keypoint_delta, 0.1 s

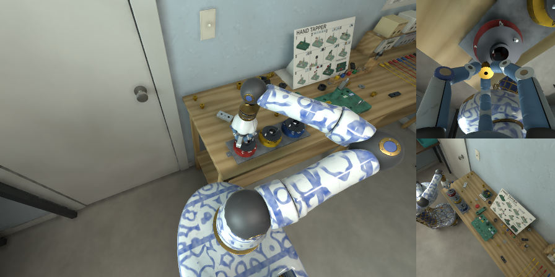R 131 586 404, 0 100 1, 65 0 -76, 18, tips 0 -16 146, 15 8 146, -15 8 146. Base. Head -22 55. Camera 676, 0 82 57, 100 0 0

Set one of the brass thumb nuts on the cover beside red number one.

R500503500510501489490500511t500520489i475485483m524486484 B500500500
